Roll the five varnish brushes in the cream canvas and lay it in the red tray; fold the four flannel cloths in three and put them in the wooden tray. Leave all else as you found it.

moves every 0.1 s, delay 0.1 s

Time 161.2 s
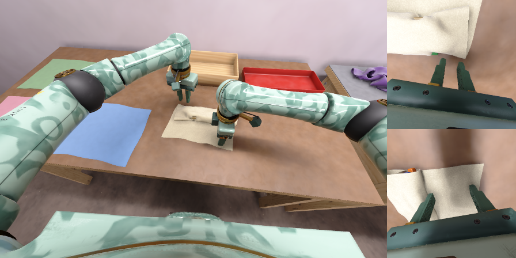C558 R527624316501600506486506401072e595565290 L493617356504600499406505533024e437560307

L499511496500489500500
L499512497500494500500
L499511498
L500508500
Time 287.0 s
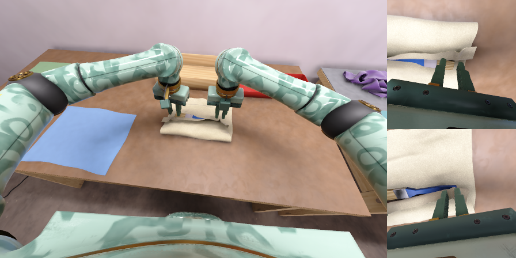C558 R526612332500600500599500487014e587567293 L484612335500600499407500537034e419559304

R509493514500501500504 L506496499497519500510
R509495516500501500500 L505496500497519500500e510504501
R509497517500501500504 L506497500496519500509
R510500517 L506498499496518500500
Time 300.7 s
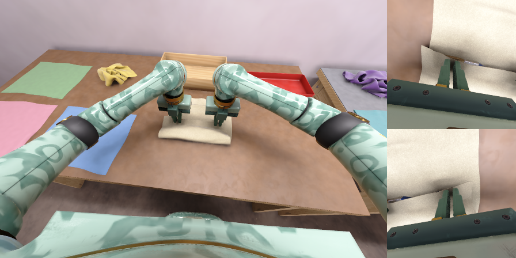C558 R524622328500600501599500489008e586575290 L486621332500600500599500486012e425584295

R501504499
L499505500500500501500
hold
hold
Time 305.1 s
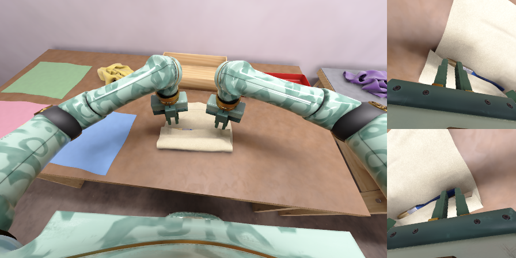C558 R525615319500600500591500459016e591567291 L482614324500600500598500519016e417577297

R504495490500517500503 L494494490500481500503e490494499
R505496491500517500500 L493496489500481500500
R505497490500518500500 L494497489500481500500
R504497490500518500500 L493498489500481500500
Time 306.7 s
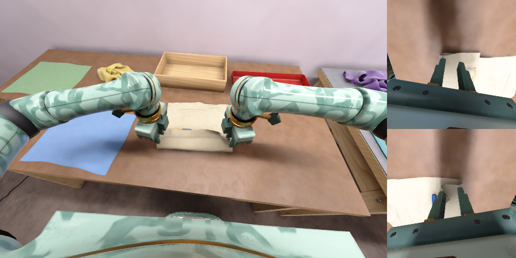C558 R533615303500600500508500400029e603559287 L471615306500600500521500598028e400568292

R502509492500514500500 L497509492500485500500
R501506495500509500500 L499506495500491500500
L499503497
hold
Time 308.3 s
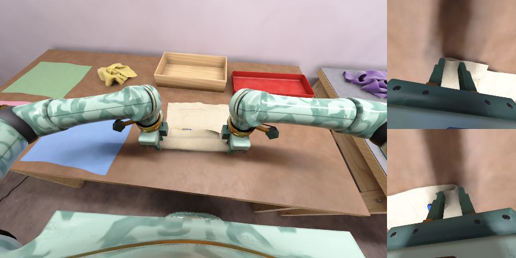C558 R532621301500600500494500400029e603564285 L471622303500600500506500600028e399572290

R500509499500500500497 L500509499
L500506499500500500497
L500502500500500500509
hold
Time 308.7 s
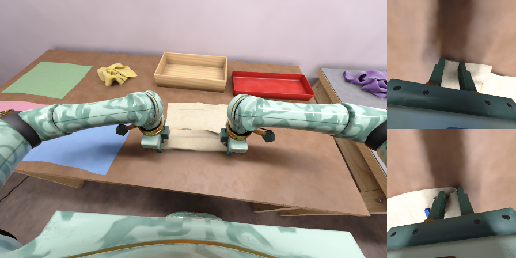C558 R532624300500600500494500400026e603566285 L471624303500600500506500600027e400573290

R500500500500500500495 L499500500500500500494
hold
R500500500 L500500500500500500497
R500500500 L500500500500500500490
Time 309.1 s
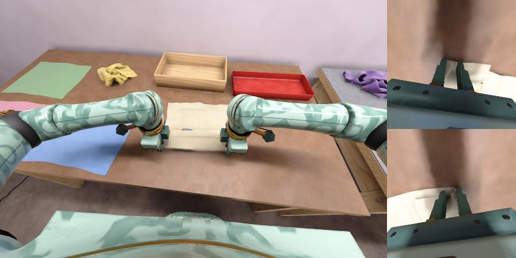C558 R532624300500600500494500400021e603566285 L471624303500600500506500600022e399573289

R500500500500500500494
hold
R500500500500500500497 L499501501
hold
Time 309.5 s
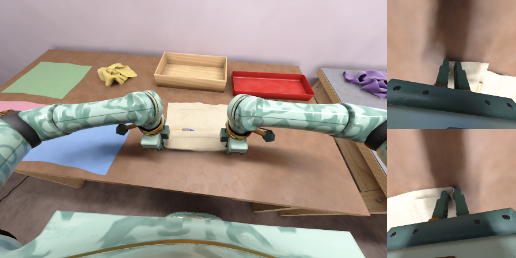C558 R532624301500600500494500400015e603566285 L471624304500600500506500600012e399573290

hold
R500500500500500500496 L500501500500499500496
R500500501
hold
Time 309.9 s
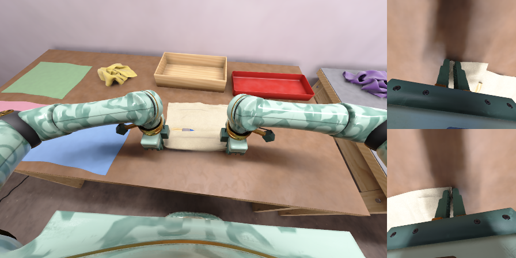C558 R532624301500600500494500400007e603566285 L471624304500600500506500600008e399573290

hold
R500500500500500500497 L500502500500500500497
hold
L499502500
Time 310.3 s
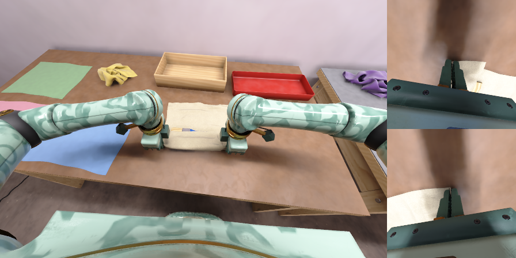C558 R532624301500600500494500400003e603566285 L471624304501600500506500600004e399573290

hold
R500500501500500500497 L500502500500500501497
hold
hold
R501501500500500500504 L499502500499500500504
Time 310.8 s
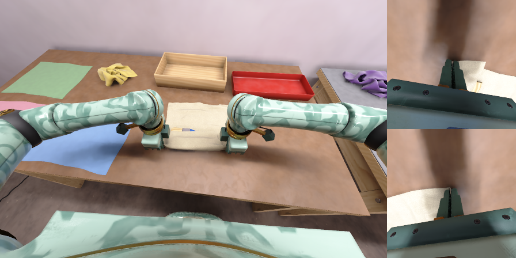C558 R532624301500600500494500400003e603566285 L471624304500600500506500600003e400573290

Le499505497
R500499500 L500500500
R499496500 L500497500
R499492500 L501494500
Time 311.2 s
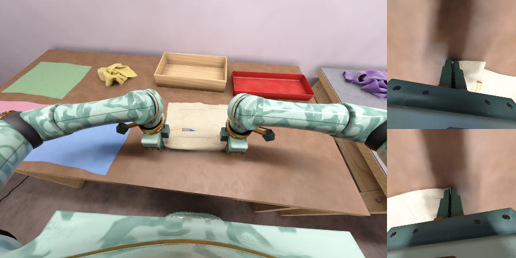C558 R532624301500600500494500400003e603566285 L471624304500600499506501600004e400574290

R498490501499500500500 L502490501499500500500
R498488502497500500500 L502488502497500500500
R499488504496500500500 L502488504496500500500
R499488505495500500500 L502489505495500500500
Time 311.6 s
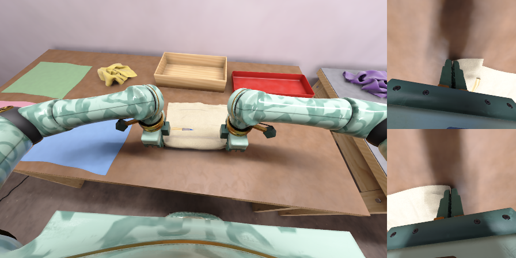C558 R532620302500600497494497400003e602562286 L472620305500600497506503600004e401570292

R499489506493500500500 L502489506494500500500
R499490507492500500500 L501489507493500500500
R500491509491500501500 L501490508491500500500
R501492509491500501500 L501492509490500501500
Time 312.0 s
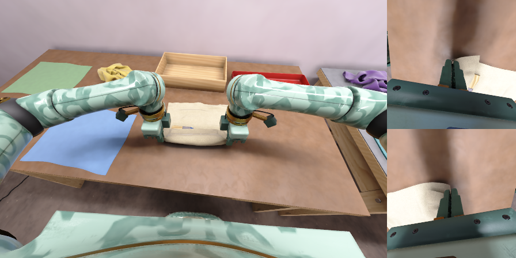C558 R531616305500599487494487401003e600559289 L473615308500599488506512599004e403566295

R501493510491500501500 L501494510490500501500
R500495508493500500500 L500496507493500500500
L500497503
R500499500499500500500
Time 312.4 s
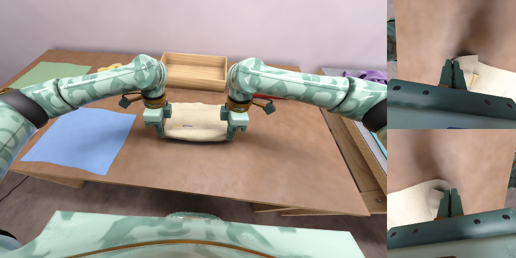C558 R531613308499597476494476403003e598557290 L473613311499597476506524597004e406564297

L500499499
L500500500
hold
hold
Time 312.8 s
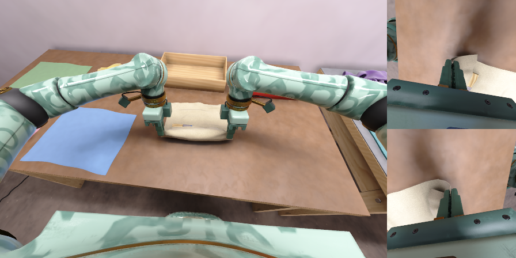C558 R532613309499597476494476403003e598557290 L473613311499597476506524597004e406564297

R499503494505501500500 L500503494504500500500
R499506489510500500500 L500506489509500500500
R500509486512500499500 L498509486512500499500
R500511487511500499500 L498511487512500499500
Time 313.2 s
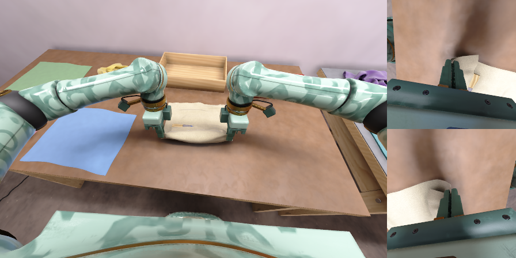C558 R531615306499599485494485401003e600559288 L473615309499599484506516599004e403566295

R500513489510500499500 L498513489510500499500
R501514490508500500500 L498513491508500500500
R502512492505500500500 L497512493505500500500
R501510494503500500500e503512494 L498511494503500500500e497512493
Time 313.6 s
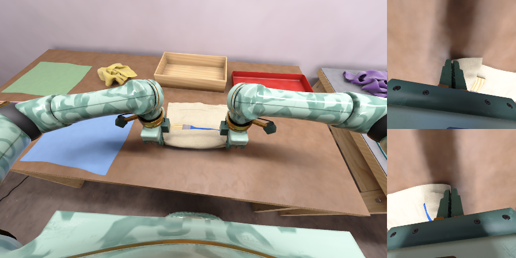C558 R532621301500600498494498400003e603563286 L472621304500600498506502600004e400571291

R501508496 L498508496
R501506497501500500513 L499505498501500500512
L499503499
hold
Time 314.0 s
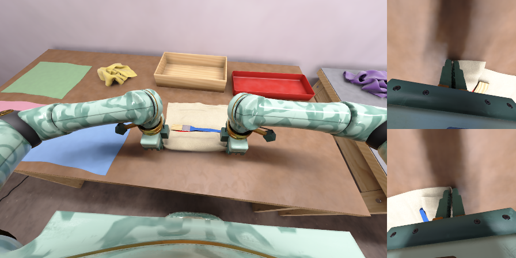C558 R532624300500600500494500400016e603566284 L471623303500600500506500600004e399573289

R500500500
hold
hold
hold
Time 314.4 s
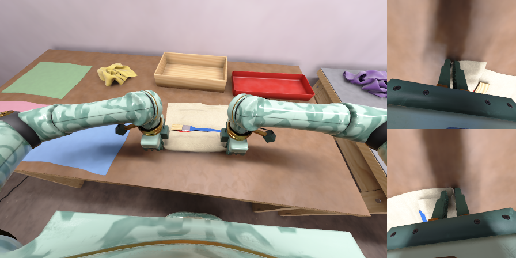C558 R532624300500600500494500400016e603566284 L471624303500600500506500600016e399574289

hold
R500498500 L500498500
R500491502 L500490502
R500483505500500500503 L501482506500500500503
R500480511 L501479513
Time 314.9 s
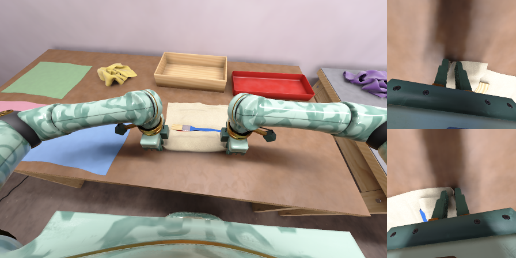C558 R532622300500600500494500400016e603565285 L471622303500600500506500600016e399573290

R501483517500500500507 L501483520500500500507
R501490523 L501491525
R501497526 L501498526
R500505523 L501505524
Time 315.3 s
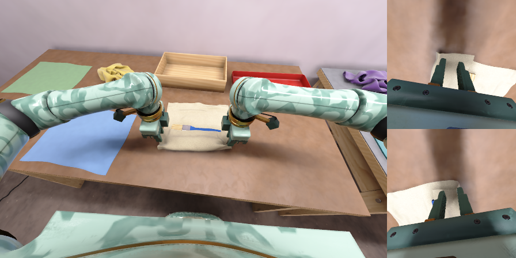C558 R532616309500600500494500400024e602560287 L472616312500600499506500600024e402568294

R500509518 L501509520
R501507510 L500507511
L500502504501500500503
R500500500
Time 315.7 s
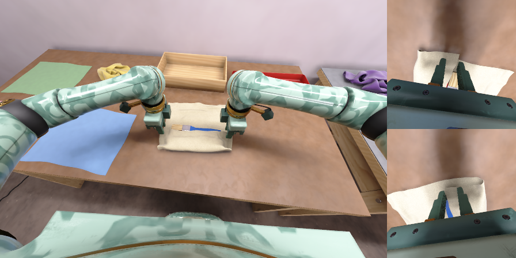C558 R533618315500600500494500400024e600561288 L472618319500600499506501600024e403569294

L500500499500500500500
L500500499
hold
hold
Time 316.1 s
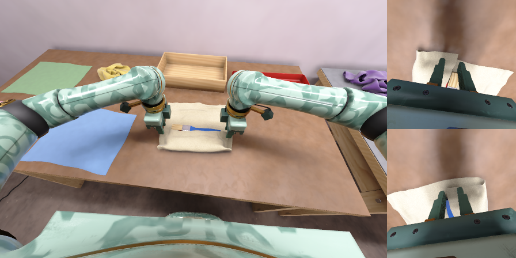C558 R533619315500600500494500400024e600562288 L472619319500600500506500600027e403569294

R499504497 L499504496
R498509494 L497508494
R497511493 L496511492e497511493
R497510494 L497510493
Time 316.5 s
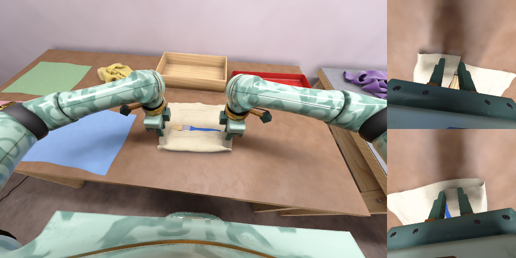C558 R532621314500600500494500400024e600564287 L471621318500600500506500600027e402572292

R498509496 L498509495
R499507498 L499508498
R500504499 L499505499500500500497
R500501499500500500495 L499502499500500500494
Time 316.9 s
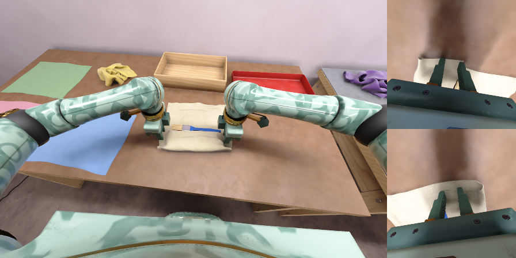C558 R531624313500600500494500400024e599566287 L471624317501600500506500600024e402574291

L499502499500500501495
R500501499500500499494 L500502498500500501494
R500501498 L500502498
R500501497500500500496 L499502497500500500495
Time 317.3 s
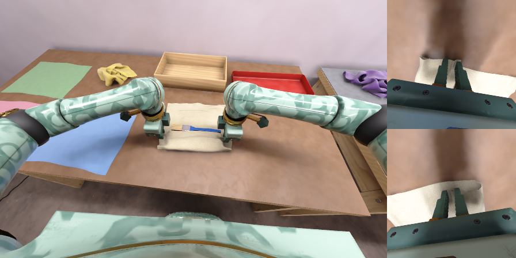C558 R531624312500600500494500400014e599565287 L471624316500600500506500600016e402574291

R501501497 L499502497
R501501497500500500497 L500502497500500500497
L500502497
R500501498499500500497 L500502497499500500497
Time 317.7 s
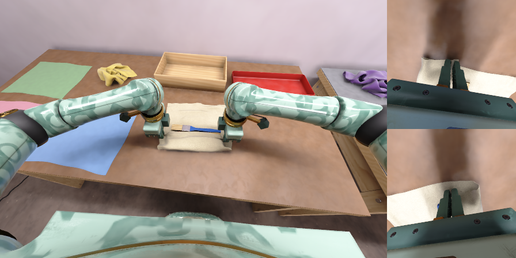C558 R531624311500600500494500400004e600565287 L471624315501600500506500600006e401574291

R500501497 L499502497
R500501497 L499502497
L500502497
L500502498500500501500
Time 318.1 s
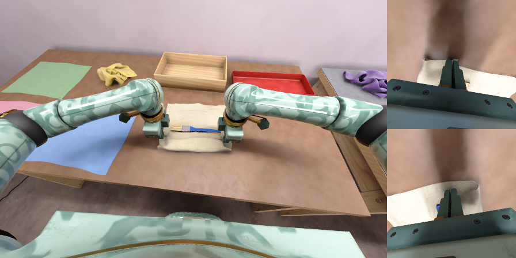C558 R531624311500600500494500400002e600565287 L471624314501600500506500600003e401574290

R500501499500500500504
hold
hold
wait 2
R501496498 L500497498
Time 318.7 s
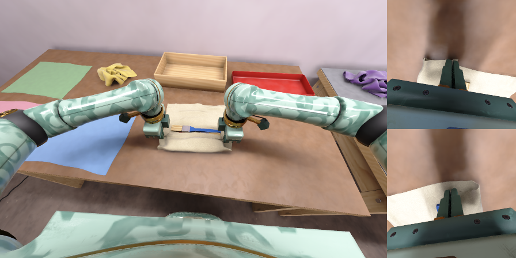C558 R531624311500600500494500400002e600565287 L471624314500600500506500600003e401574291

R501491498 L500492498
R501485497 L499486498
R501482495 L498482495
R501480492 L497480492
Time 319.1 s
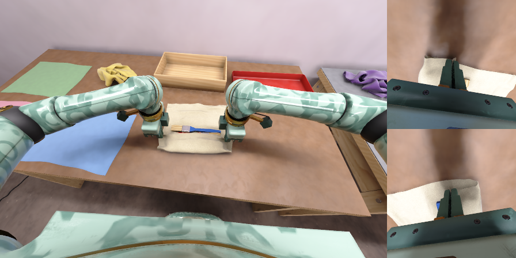C558 R532619309500600500494500400002e601562287 L470619313500600500506500600003e400570292

R502481489 L497480489
R501483484 L498483485
R499487480 L499487480500500500500
R498492476e502496499 L499491476
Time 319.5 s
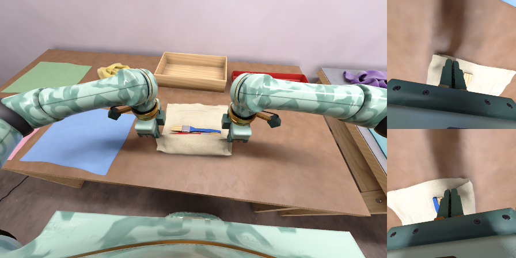C558 R532613304500600500494500400002e603558287 L469613308500600500506500600003e398566292

R498496474e502500499 L499495475
R498502474 L499502475
R499507476 L499508476
R498511478 L499512478
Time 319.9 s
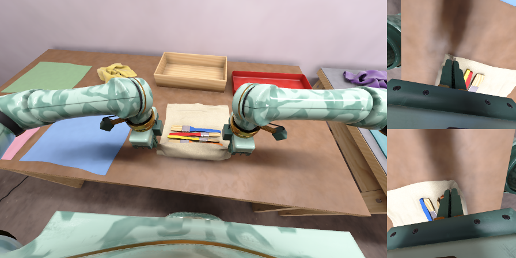C558 R531613293500600500494500400002e604557287 L468613297500600500506500600003e396565291

R498515480 L499515479e498515491
R499517483 L499516483e498516490
R499516486 L499516487e498514491
R500514490 L500514490e499511494
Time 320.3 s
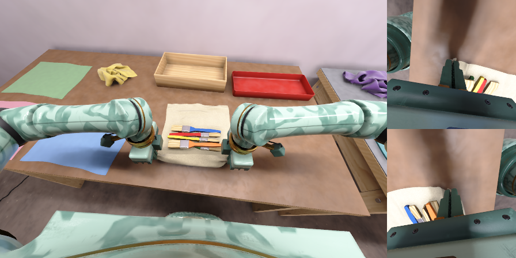C558 R531620286500600499494500400002e603563286 L468620290500600499506501600003e395571288

R500512494 L500512493
R500507497 L500507496
hold
hold
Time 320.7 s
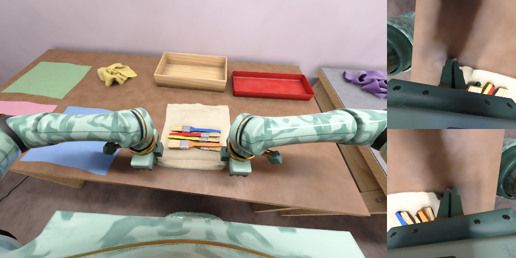C558 R531623284500600499494499400002e603565285 L468623288500600499506501600003e395573286

hold
L500500500500500500513
hold
hold
hold
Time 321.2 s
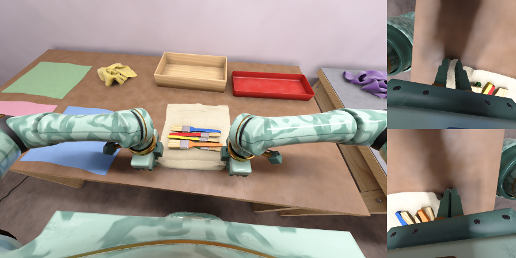C558 R531623284500600499494499400002e603565285 L468623288500600499506501600016e395573286

L501495501
L502487502
L507480505
L513476511500501499500
L520478517
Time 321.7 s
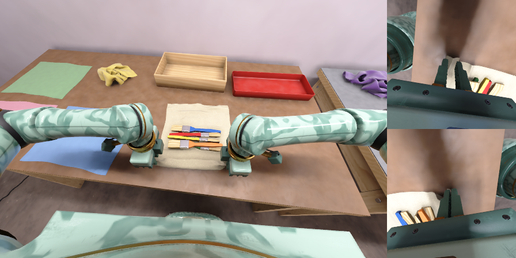C558 R531623284500600499494499400002e603565285 L470617290500600500506500600016e398568291

L526483522500501500500
L530489526500501500503
L531494528500501500500
L531499528500501500500e532504513
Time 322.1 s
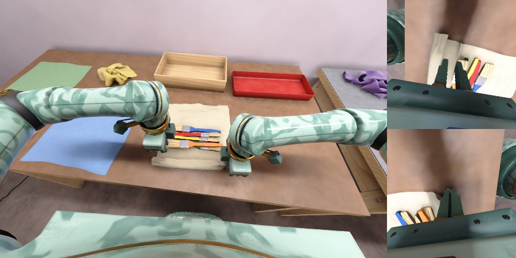C558 R531623284500600499494499400002e603565285 L481611299500600499508501600019e410564299

L531502527e533507510
L531506527501501499500
L531508527
L529512525501501500503
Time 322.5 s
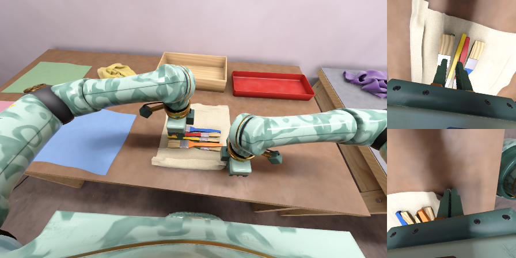C558 R531623284500600499494499400002e603565285 L494612311500600499509501600019e424567303

L526514523500501500500
L521515519
L516514515
L510511509
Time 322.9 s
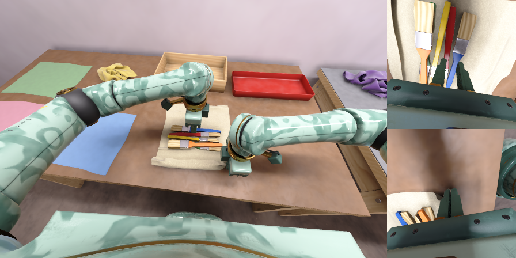C558 R531623284500600499494499400002e603565285 L503617319499600499510501600022e433570303

L505506503
hold
hold
hold
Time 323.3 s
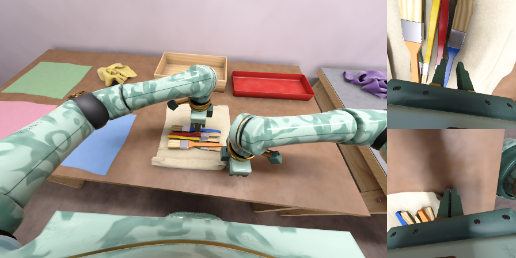C558 R531623284500600499494499400002e603565285 L506620322500600499510501600022e436572303

L498503500
L497506501
L497507501
L499506500
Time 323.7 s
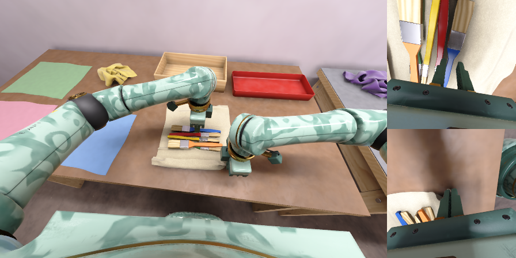C558 R531623284500600499494499400002e603565285 L506621322500600500510500599022e435573302

L500505499
L500506499
L499506500
L500501500
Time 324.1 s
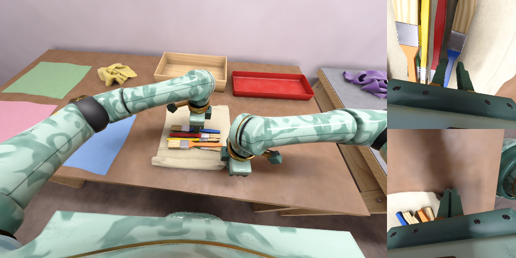C558 R531623284500600499494499400002e603565285 L506623322500600499510501600022e435574302

hold
hold
L500500498500500500496e500504499
L499500496
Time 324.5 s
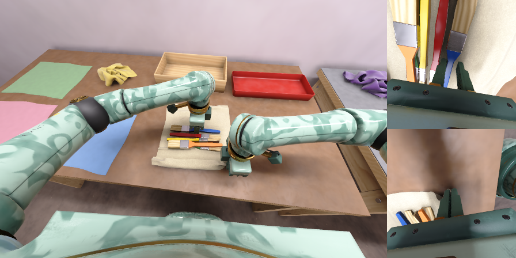C558 R531623284500600499494499400002e603565285 L506624322500600500510500600022e435574302

L500499497500500500496
hold
R500500499 L500499499500499500496
hold
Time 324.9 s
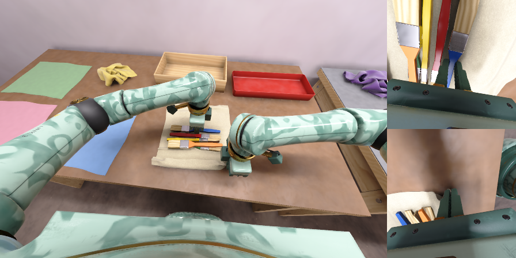C558 R531622284500600499494499400002e603565285 L506623321500600500510500600014e435575301

L500500500500500500500
L500500500
L500500500500500500497
L500500500500500500505
hold
L500499499
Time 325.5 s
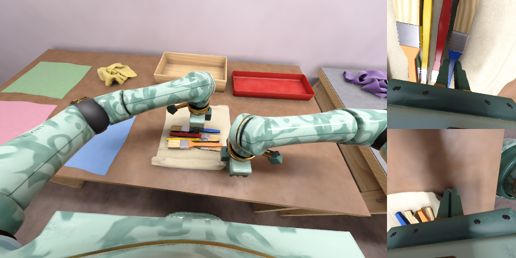C558 R531623284500600499494499400002e603565285 L506623321500600499509501600012e435575301

L500494498
L499489497
L500487494500499500500
L500490490500497500500
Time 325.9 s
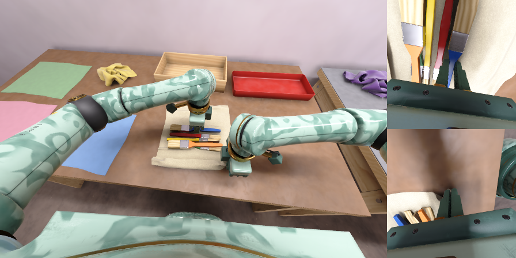C558 R531623284500600499494499400002e603565285 L505620320500600500509500600012e435573302

L500496488500495500500
L500502488500494500500
L500503493
L500501497
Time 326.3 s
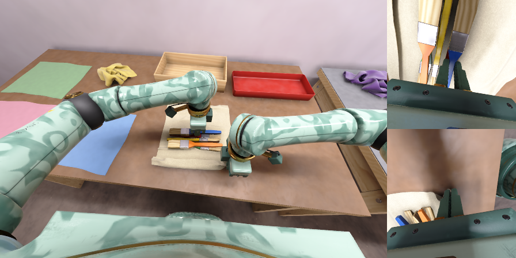C558 R531623284500600499494499400002e603565285 L505620316500600500502500600012e434572302

hold
hold
L500500497500501500500
L499500495500502500500
L499501495500502500500
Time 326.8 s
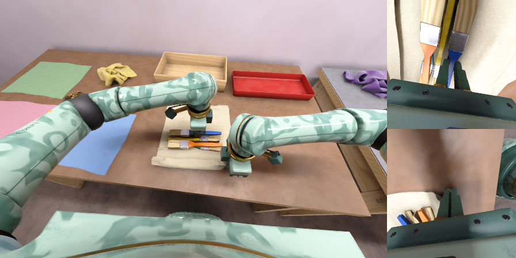C558 R531623284500600499494499400002e603565285 L505620315500600500504500600012e433572302

L499502496500502500500
hold
L500502499
hold
